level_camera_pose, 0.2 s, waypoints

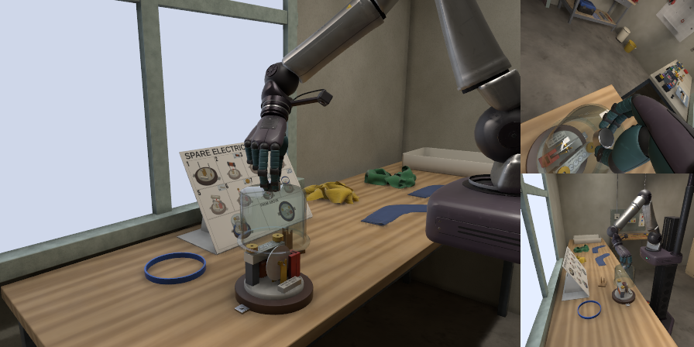R 24 191 779, -2 100 -1, -30 -1 -95, 23, tips 15 27 124, 24 65 125, 6 65 125, -10 43 56, -22 41 51. Base. Camera 439, 0 21 98, 100 2 0
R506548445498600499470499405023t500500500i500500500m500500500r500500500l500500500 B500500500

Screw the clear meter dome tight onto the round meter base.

R506550445498600500469499405008t502527491i498487496m500486495r500499500l501500501
